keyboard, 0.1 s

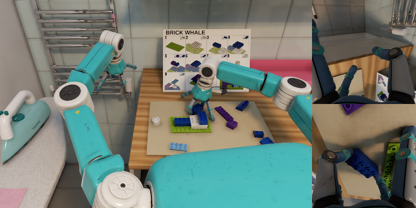R 168 640 871, -13 98 13, -74 0 -67, 59, tips 0 -36 123, 88 0 116, 0 36 123, -87 0 115. L -172 528 928, -5 93 36, -65 -30 69, 46, tips 0 30 123, 96 0 108, 0 -30 123, -96 0 109. Base. Camera 667, -1 58 82, 100 1 0

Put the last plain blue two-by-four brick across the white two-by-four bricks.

R> r7 x15 index -1 0 0 ring 1 0 1 L> x1
